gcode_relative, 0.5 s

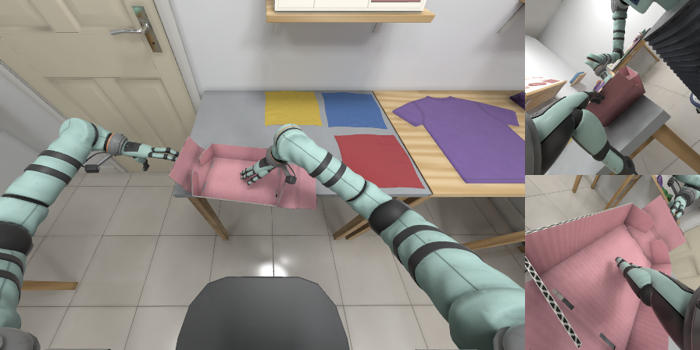R 492 -14 771, 7 -23 -97, 16 96 -22, 25, tips 47 87 63, 23 121 81, 4 129 86. L 510 321 818, 1 -38 -93, -1 93 -38, 81, tips 13 31 89, 18 -110 90, 3 -112 90. Base. Head 0 45. Camera 179 2 1280, 54 0 -84, 0 -100 0

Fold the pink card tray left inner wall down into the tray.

T1 G91 G1 X0.0 Y0.0 Z0.0 A0.0 B0.0 C0.0 S10.1
T2 G91 G1 X3.3 Y-14.0 Z6.8 A-0.1 B0.0 C-2.2 S80.6
T2 M100 (middle) -1.1 0.7 0.6
